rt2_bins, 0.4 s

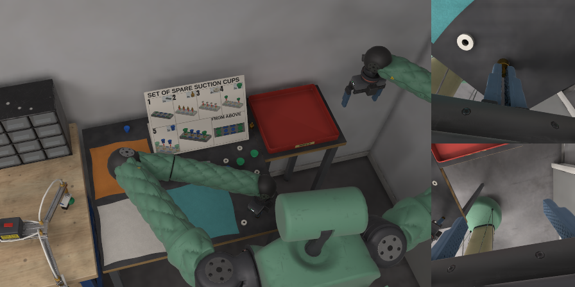R 600 -434 1269, 0 0 -100, 0 -100 0, 110. L 433 -38 884, 0 0 -100, 58 -82 0, 6. Base. Camera -329 409 2602, 54 -18 -82, -26 -96 4

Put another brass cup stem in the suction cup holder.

0 128 128 128 128 128 128 0 132 132 160 128 128 128 255 128 128 128
